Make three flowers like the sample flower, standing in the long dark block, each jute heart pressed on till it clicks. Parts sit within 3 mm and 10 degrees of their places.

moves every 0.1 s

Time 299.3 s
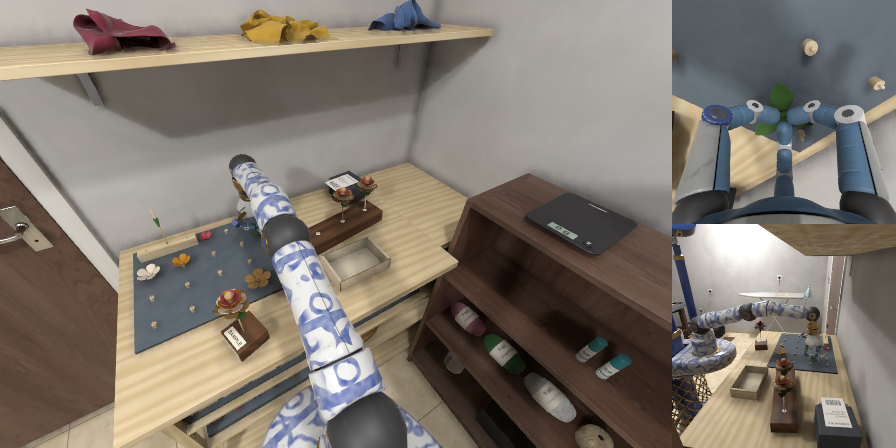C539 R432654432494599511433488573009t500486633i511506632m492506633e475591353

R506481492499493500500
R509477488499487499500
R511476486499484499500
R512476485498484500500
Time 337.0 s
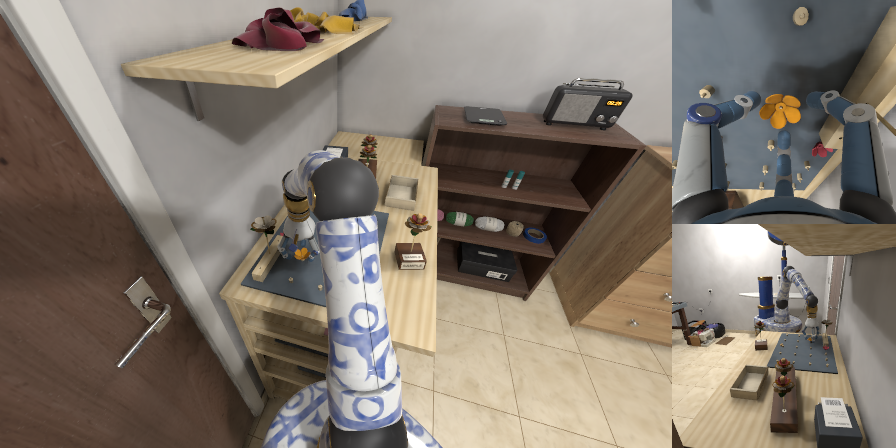C539 R472652402494600504418493557059t500462647i532519647m468519647e502550332

hold
hold
hold
R501499500t500506500i495497500m505497500
hold
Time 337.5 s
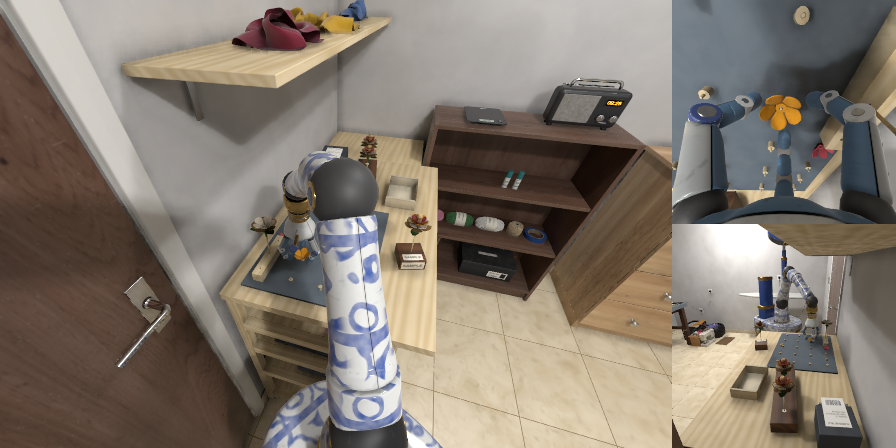C539 R472652402494600504418493557055t500465647i531518647m470518647e502550333

R501499499t500506500
Rt500506500i495497500m505497500
R500499500t500502499i498499499m502499499
Rt500502499i498499499m502498499
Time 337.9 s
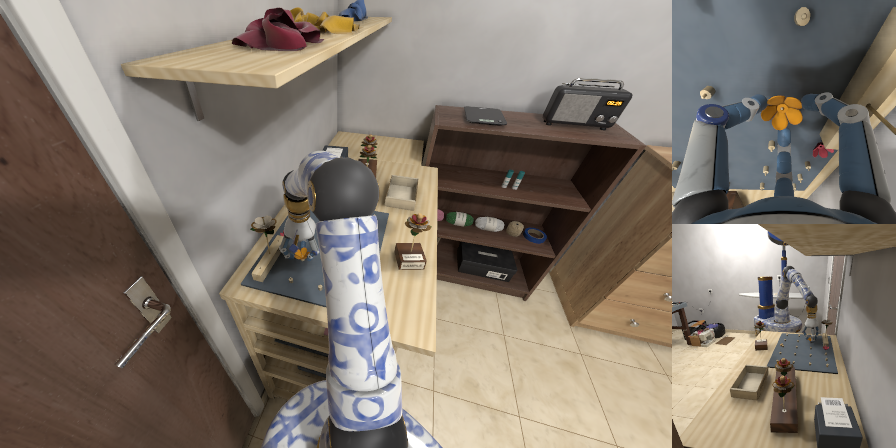C539 R472652402494600504418493557046t500470647i527516647m474516647e502550332

hold
Rm501499500
Ri499499500
hold
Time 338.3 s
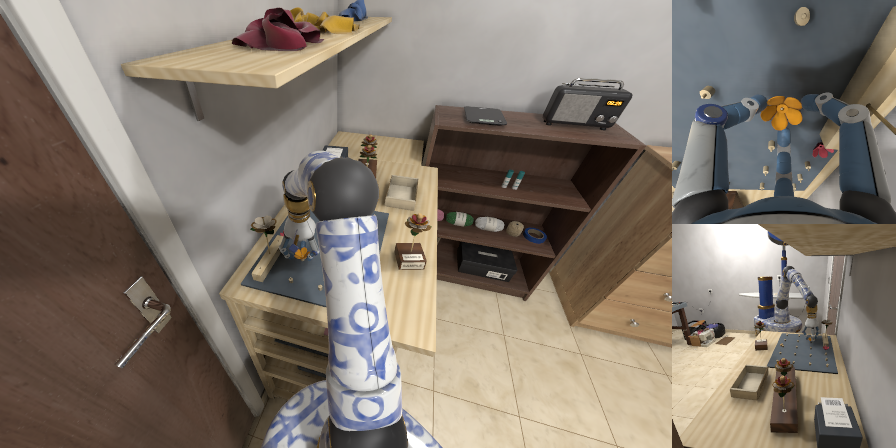C539 R472652402494600504418493557046t500470646i527515646m473515647e502550332

hold
hold
R500498500
R500497500
R500495500
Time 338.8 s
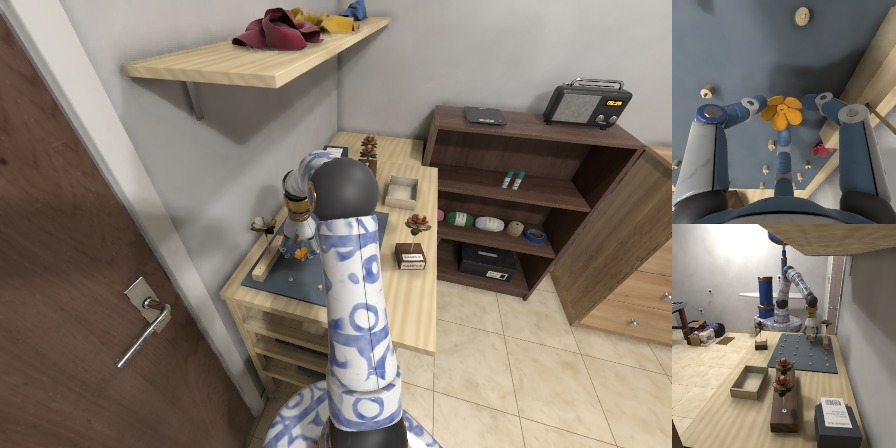C539 R472651402494600504418493557046t500470646i527515646m473515647e502550332

R501491500
R501484499500502500500
R500477499500504500500
R499472500500505500500
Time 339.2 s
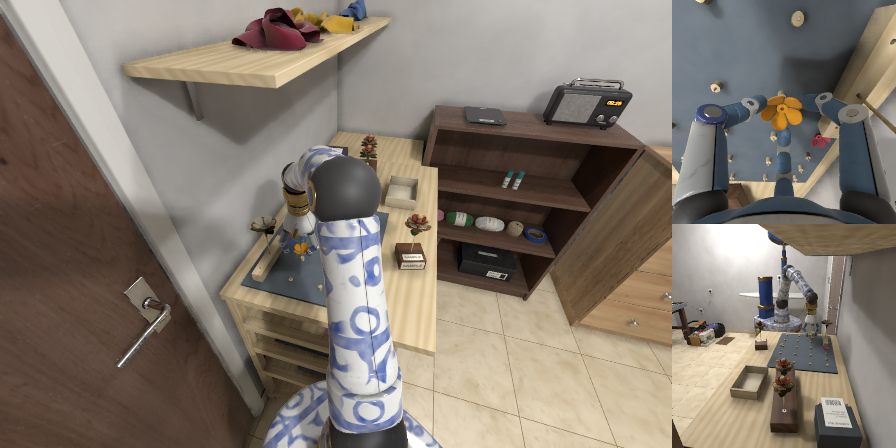C539 R473645402494600504420493559046t500470646i527515646m473515647e502548329

R499469500500507500500
R498465500500510500500
R497460500500512500500m502500500
R496453501500513500500
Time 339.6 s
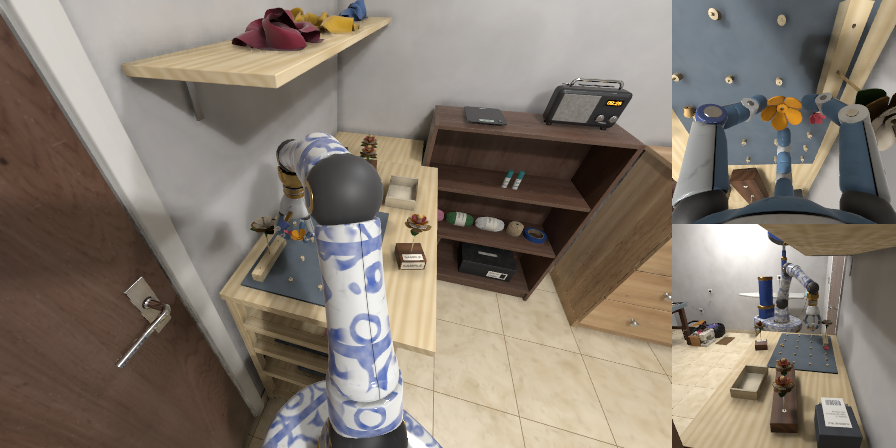C539 R472630402495600505428493569046t500470646i527515646m473516647e502545325

R494448502500515500500
R490446503500517500500m501499499
R484449505499517500500
R473462509499516500500
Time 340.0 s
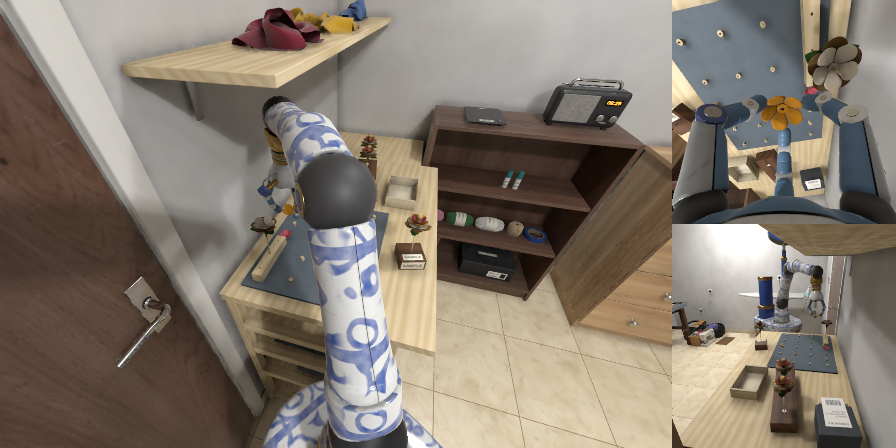C539 R467607404496600506447493584046t500470646i527515647m474516646e499544323

R465478512500516500500
R466502512501514500500
R474520509501512500500
R486522506500507501500
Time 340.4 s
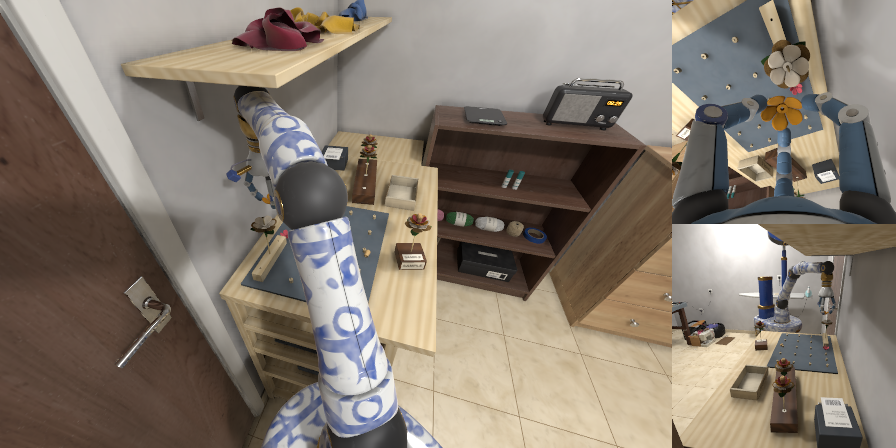C539 R456604408498600507463493593046t500470646i527515647m474516646e491551330

R494515502
R498509501
R499504500501500500500
hold
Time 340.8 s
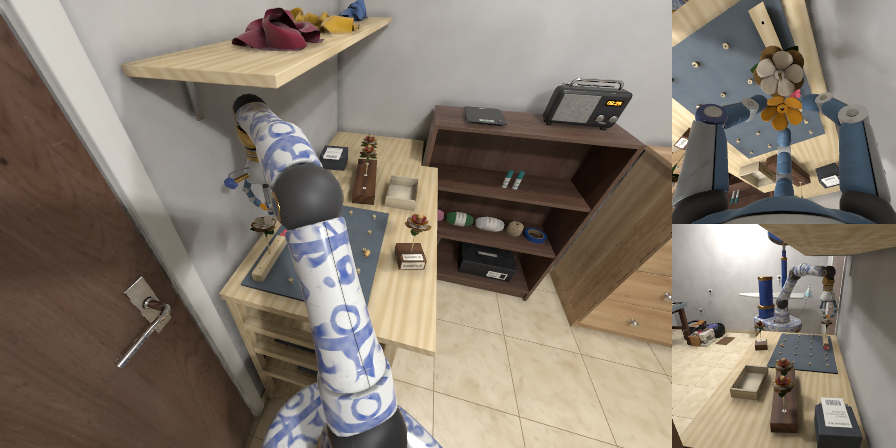C539 R453610409498600507468493594046t500470646i527515647m474516646e490551331

Rm501499500
hold
hold
R496501495499500500500
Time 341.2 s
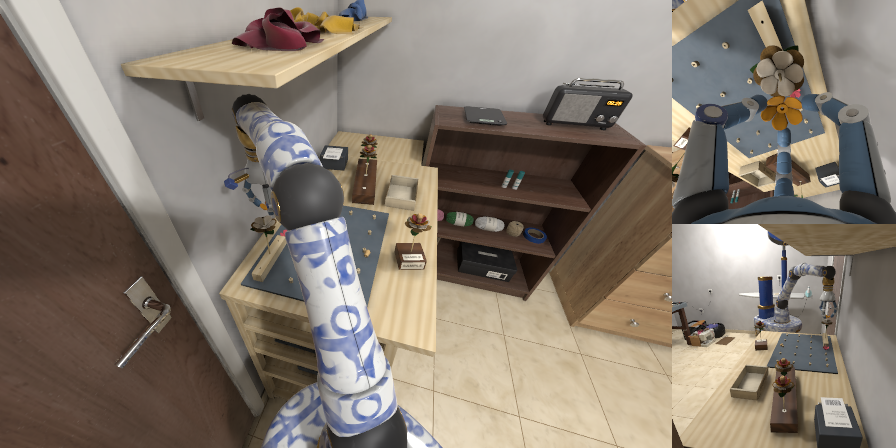C539 R453610409498600507468492594046t500470646i527515647m474516646e490551330

R492502491498500501500
R491502490498500501500
R492503491498500501500
R494504493498500501500
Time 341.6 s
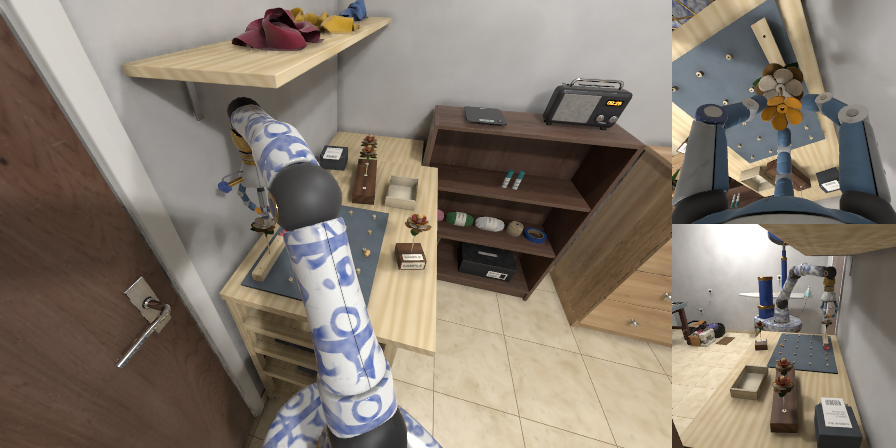C539 R449611405497600504468495595046t500470646i527515647m474516646e489550329

R496503495
R498503497
R499504499
R500504500
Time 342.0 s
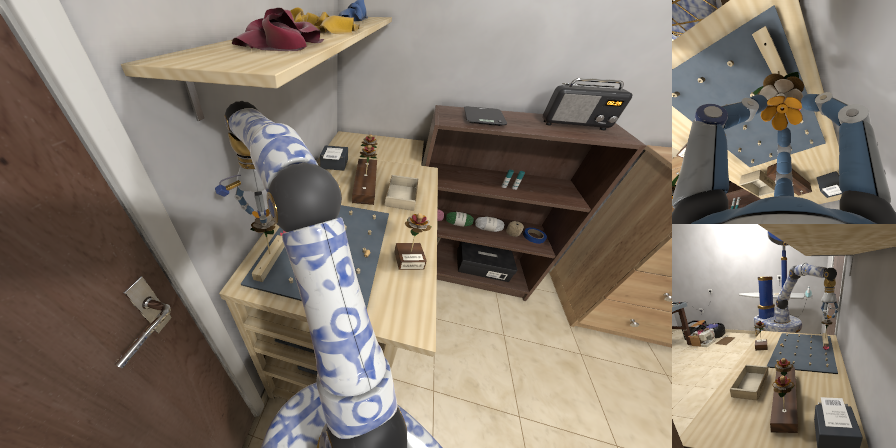C539 R448613404496600503468495595046t500470646i527515647m474516646e489550329

R500505500
R500505499
R500505499
R500507499
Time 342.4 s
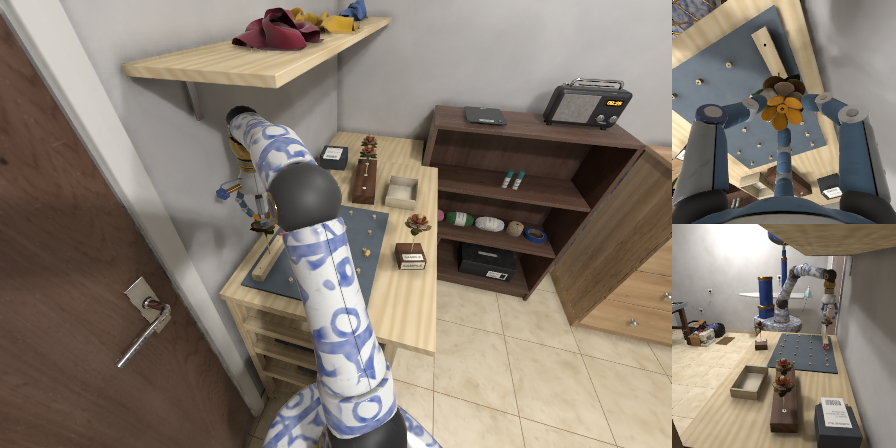C539 R448615403496600503468496595046t500470646i527515647m474516646e489550329

R499508498
hold
R500501499
hold
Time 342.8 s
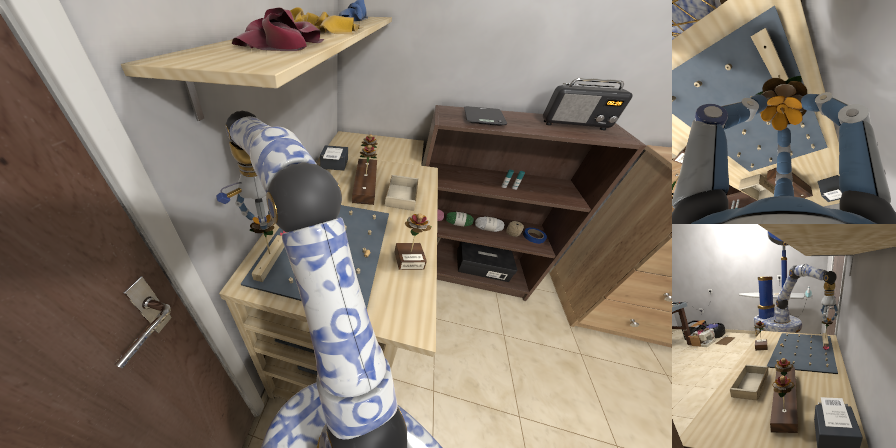C539 R448617403496600503468496595046t500470646i527515647m474516646e489550328

hold
hold
Rt500501500
R500499501i499500500m500499500
R500497501t500499500i501500500m499500500
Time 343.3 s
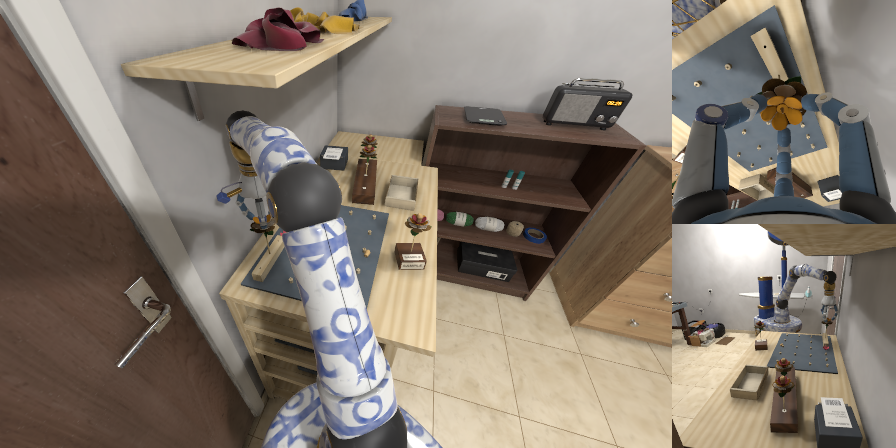C539 R448617403496600503468495595046t500470647i527515647m474515646e489550328

R500496500t500498500i501501500m499501500
R500494499t500498500i502501500m498502500
R500491500t500497500i503502500m497502500
R501486503500498500500i502501500
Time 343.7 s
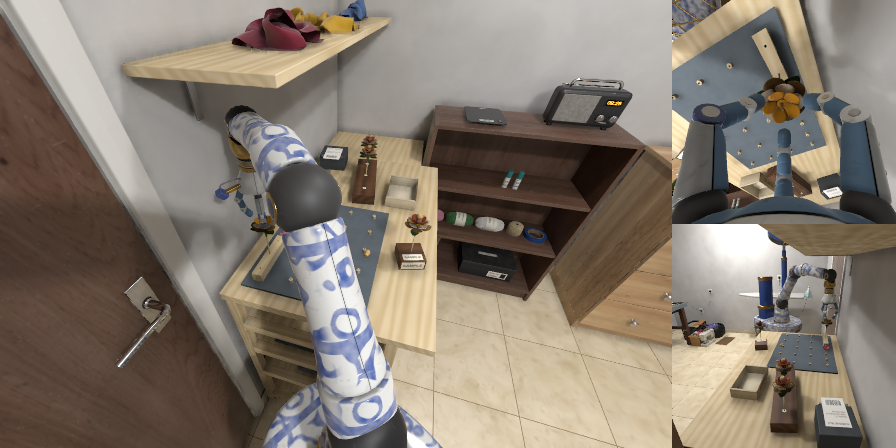C539 R448614403496600503468495594052t500467647i529517647m471517647e489550328

R502482506500496500500t500498500
R503483508500490499500
R503485509501484499500
R502488510501482499500
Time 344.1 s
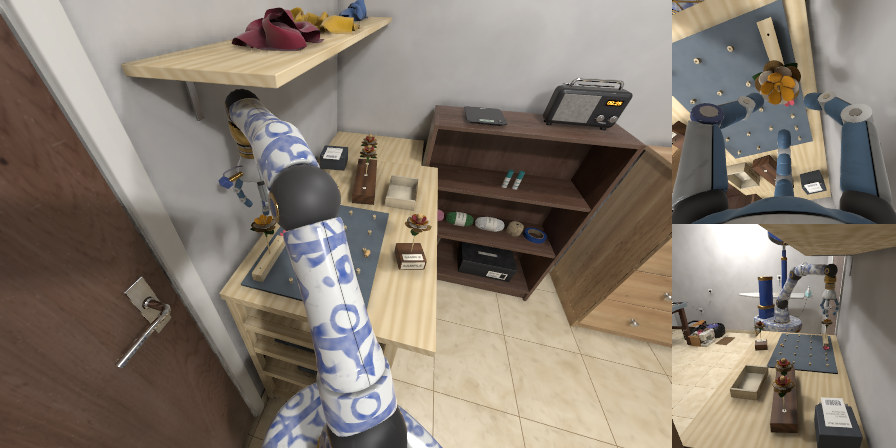C539 R449607407496600504451495587054t500465647i530517647m470518647e489552331

R503489511501481499500
R504491513501481499500
R504492514502481499500
R503494514503481499500
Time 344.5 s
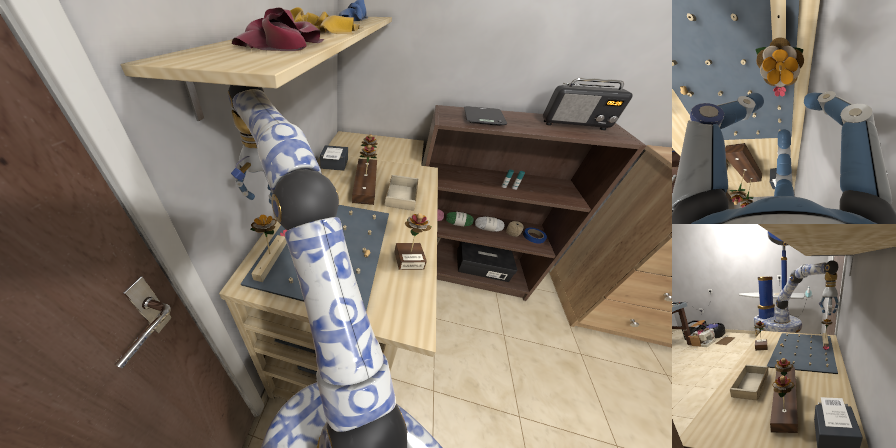C539 R451603412496600505429494570054t500465647i530517647m470518647e488557336

R504496514504482500500
R504499514504482500500
R504502514504482499500
R504505514504481499500
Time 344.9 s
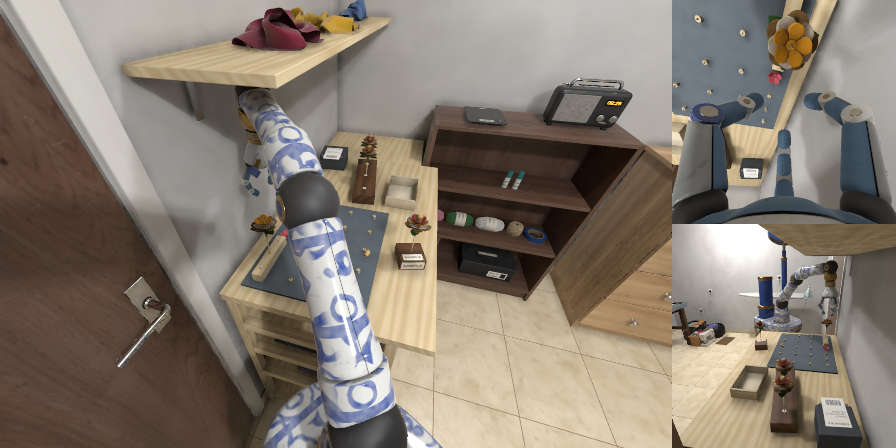C539 R452603418495599510412491547054t500465647i530517647m470518647e489560340

R504507513504481499500
R504510511503482498500
R502512510502482498500
R502513509501481498500
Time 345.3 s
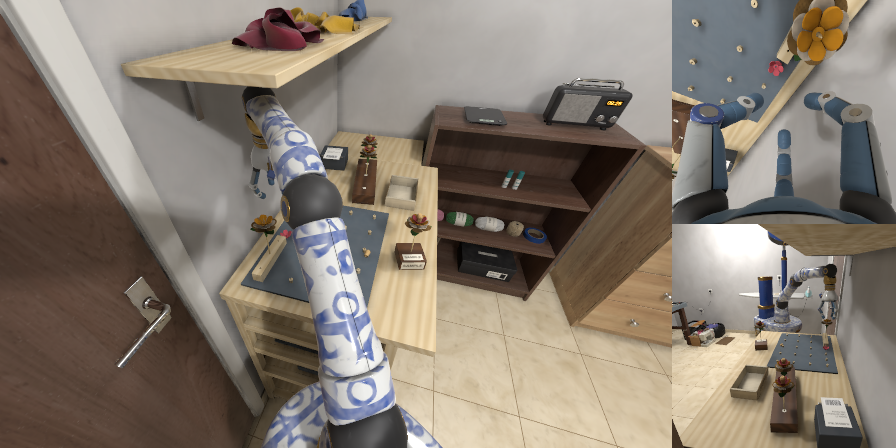C539 R454608423494599512403491521054t500465647i530517647m470518647e490562342

R502514507501481497500
R502515506501482497500
R502515505500482497500
R501515505500481497500
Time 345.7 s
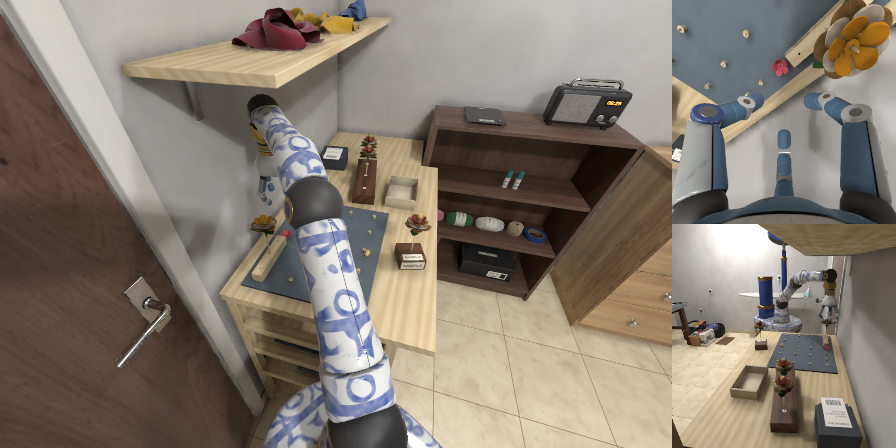C539 R455614426495599510400496493054t500465647i530517647m470518647e490565345

R500515505500481497500
R501515504500481498500
R501516504500481498500
R501515503500482497500
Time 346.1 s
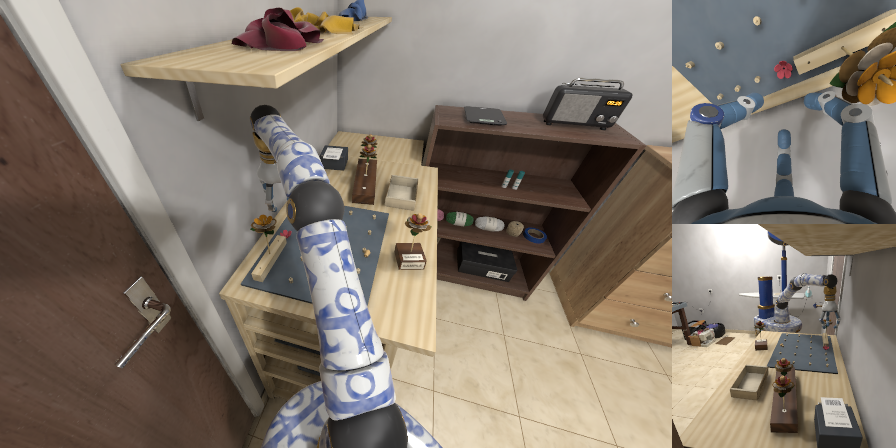C539 R455620427495599509405498468054t500465647i530517647m470518647e491568347

R501515502500482497500
R501516502500481498500
R501516502500481498500
R500515502500481498500
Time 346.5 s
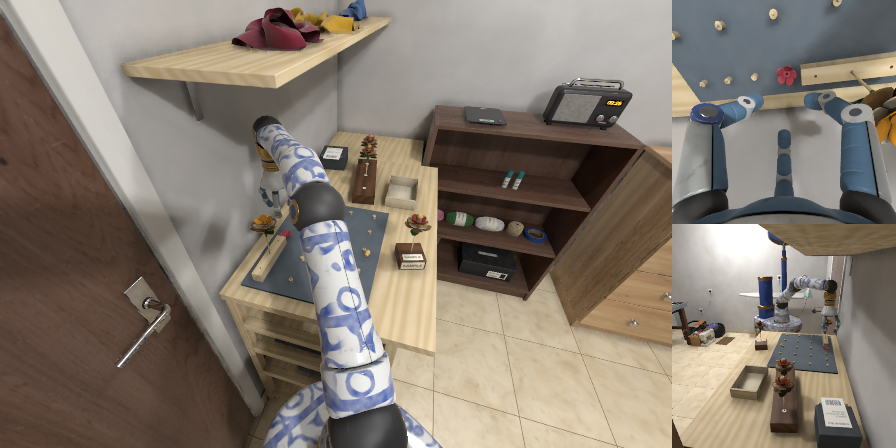C539 R455628428496600508420502440054t500465647i530517647m470518647e492570349

R500516502500481498500
R501516502500482498500
R500516501500482498500e506505504
R500516500500481498500
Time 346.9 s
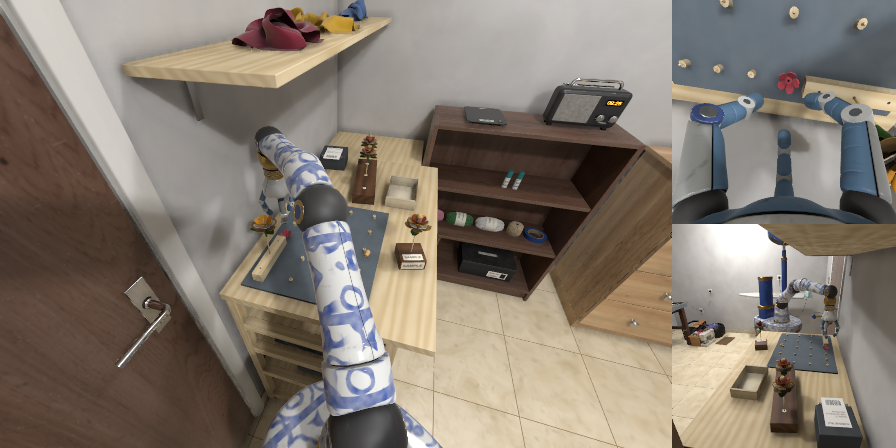C539 R455635429497600507440504420054t500465647i530517647m470518647e493572351

R500517501500481498500
R500520501500481498500
R500522501500482498500
R500517501500487499500
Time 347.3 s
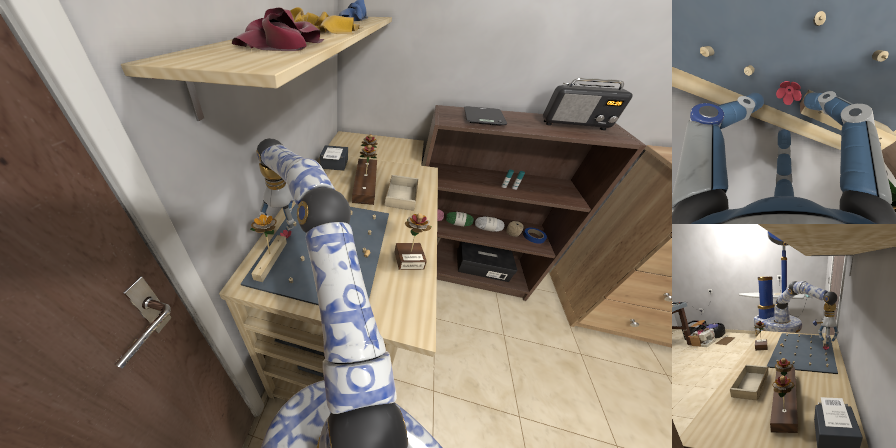C539 R456644429498600506464505407054t500465647i530517647m470518647e494574352

R500510500500493500500
R500504500500497500500
hold
hold
hold
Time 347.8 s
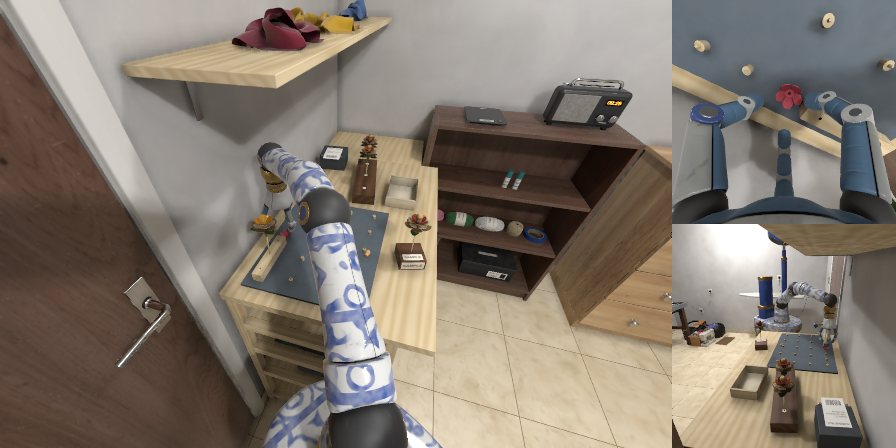C539 R455646429498600506468505405054t500465647i530517647m470518647e495575353

R501505499497500500500t500502499i498499499m502498499
R502511498494499501500t500506498i492496498m507495498
R502516497492498501500t500502500i498499500m502499500
R502518497493498501500t500505499i493496498m507496498
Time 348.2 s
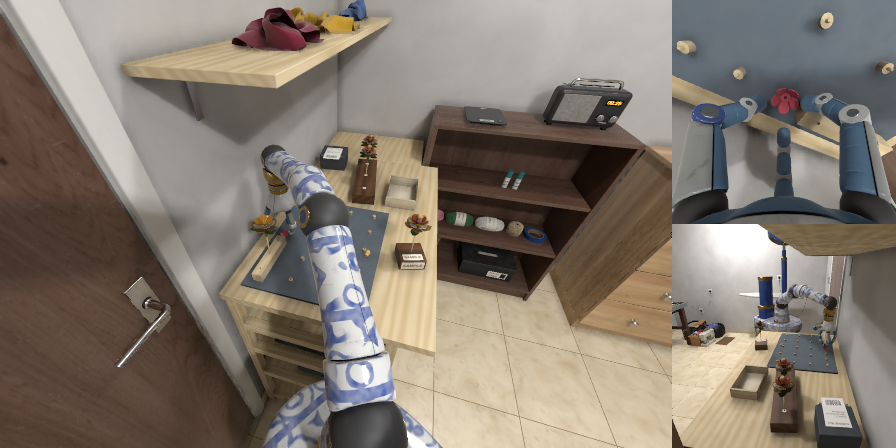C539 R456650428497600499469498405044t500469645i525515646m474515645e494581356

R501516499495499501500t500498501i503502501m498502501
R501512500
R500507500500500500500
R500504499
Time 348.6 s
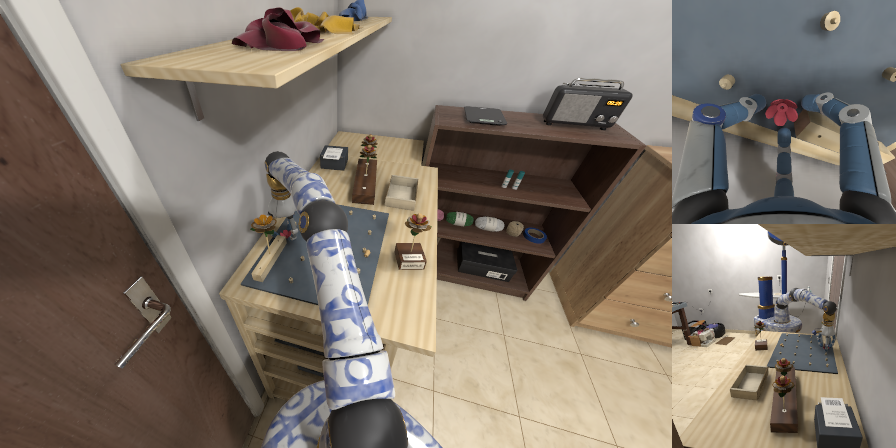C539 R456655428496600494470493405048t500468646i528516646m473516646e493585357

Ri501500500
R500500500
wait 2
R500499500t500502500i498499500m502498500
Rt500508500i493496500m507496500
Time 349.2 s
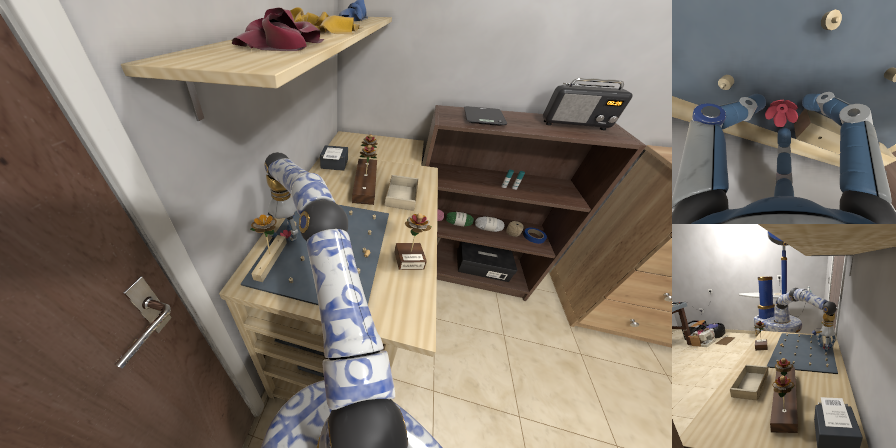C539 R456655428496600495470494405047t500469646i527516646m473516646e494585357

Rt500501500i499499500m501499500
Rt500501500i499499500m501499500
Rt500503500i497498500m503498500
hold
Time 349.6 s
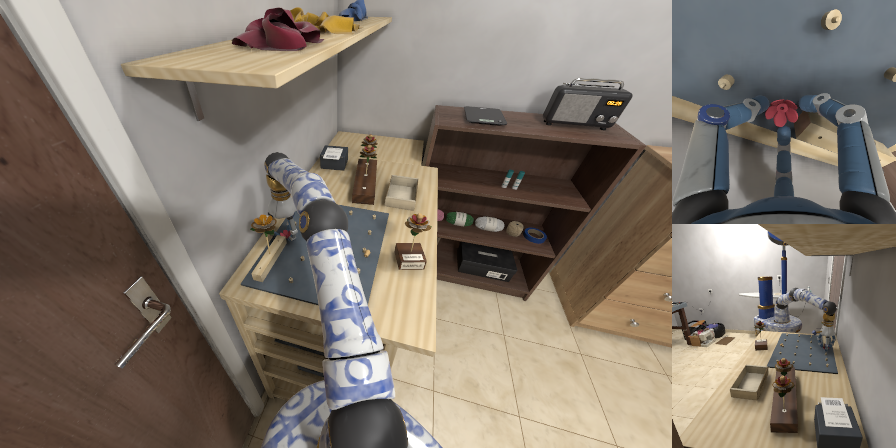C539 R456655428496600495470494405038t500473646i524513647m477513647e494585357

Rt500505500i496498500m504498500
Rt500501500i499499500m501499500
Rt500501500i498499500m501499500
Rt500501500m501499500
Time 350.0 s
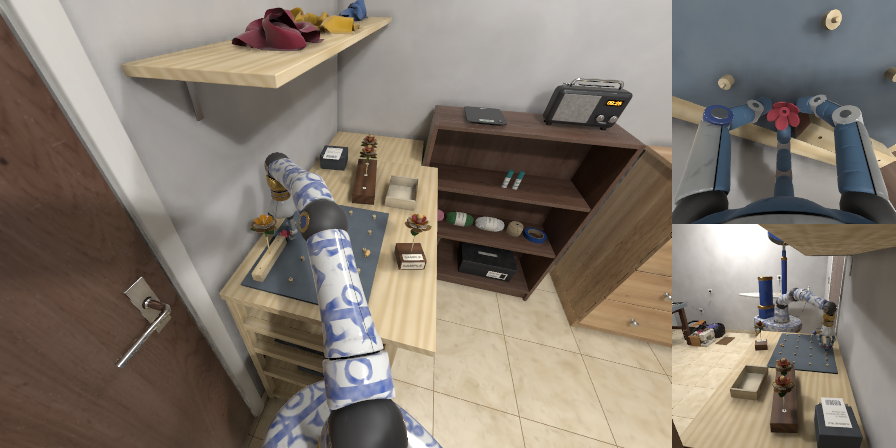C539 R456655428496600495470494405033t500476647i521512647m479512647e494585357

Rt500502500
R501499500t500501500m502499500
R501498500t500501500i499499500
R500497500i498499500
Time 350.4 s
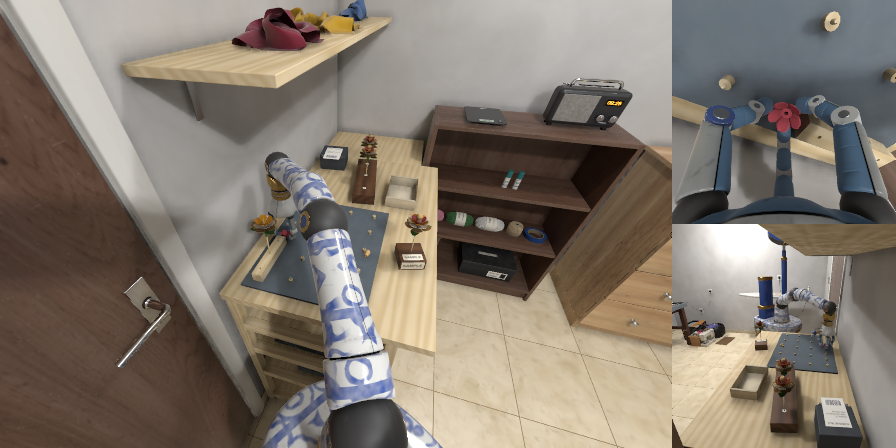C539 R457655428496600495470494405030t500477647i520511647m481511647e494585357

R500494500t500501500
R500492500m501500500
R500489500500501500500
R499486499500502500500
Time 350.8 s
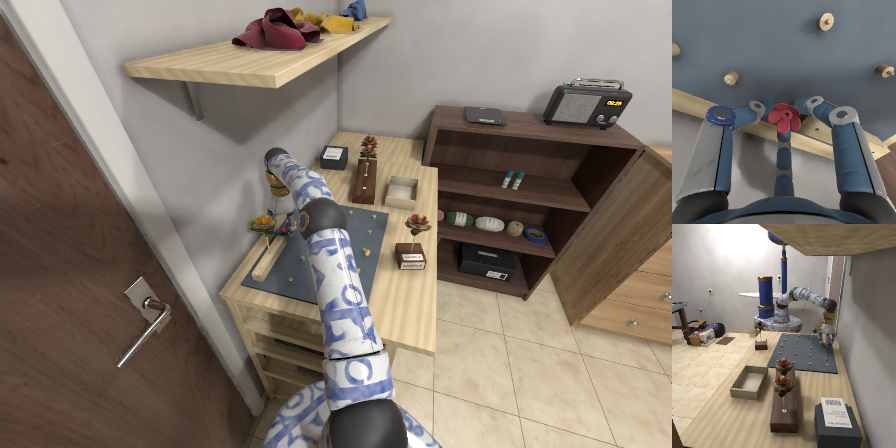C539 R457651428496600495469494405028t500478647i519511647m481511647e493584357

R499479499500505500500
R500471498501508500500
R499462495502512501500
R498455493502516502500
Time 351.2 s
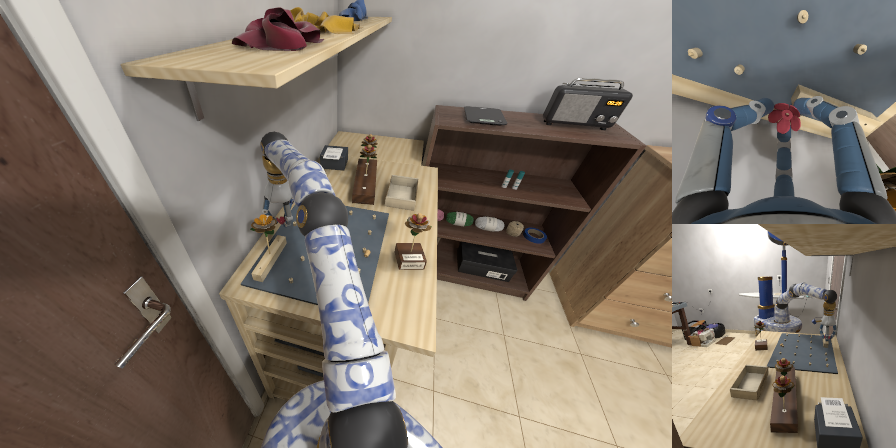C539 R456637427494600498456495410028t500478647i519511646m482511647e493578354

R496452489501519502500
R494452486500519502500
R492454480499519501500
R490459475497518500500
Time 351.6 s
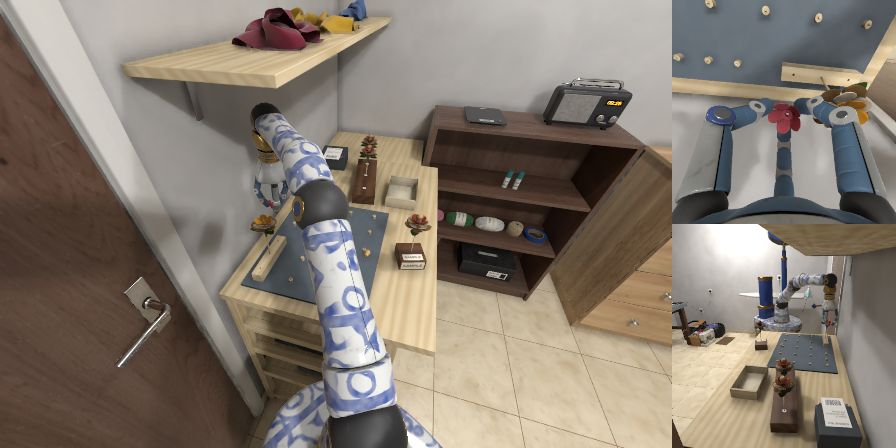C539 R453619421492600500435495424028t500478647i519511646m482511646e493568348

R487469471495517499500
R486478471495515499500
R490489478496509499500
R495498486498503500500
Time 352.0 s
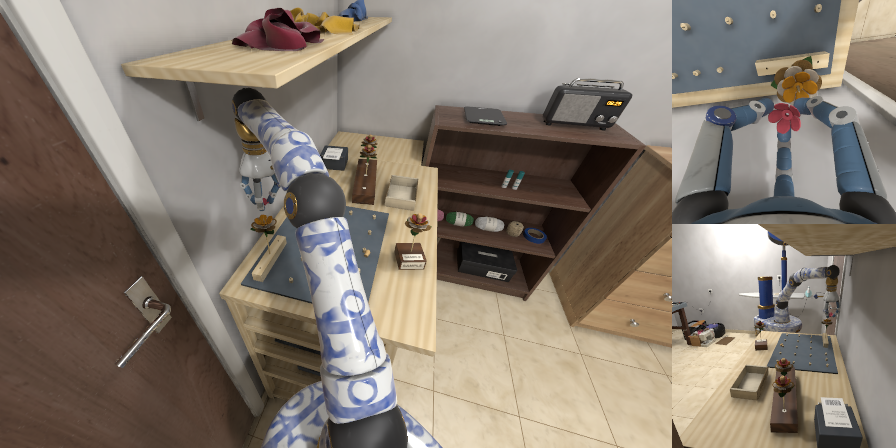C539 R448609409493600495420492440028t500478647i519511646m482511646e491562342

R497502494
R499501497
hold
hold
hold
